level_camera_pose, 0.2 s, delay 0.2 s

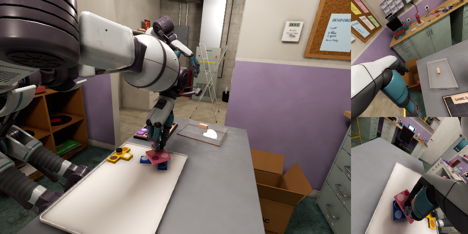R -37 325 558, 0 100 0, -51 -1 -86, 8, tips 22 37 153, 24 76 155, 9 55 79. L 47 129 991, 0 100 0, -100 0 5, 119, tips 22 14 152, 30 -130 154, 6 -130 154. Camera 412, 2 36 93, 100 -6 0
R491581390500600500449499414008t500500500i500500500m500500500 L512532498500600500400500505119t500500500i500500500m500500500

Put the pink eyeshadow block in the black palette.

R486581415500600500516500401000t501509498i501491497
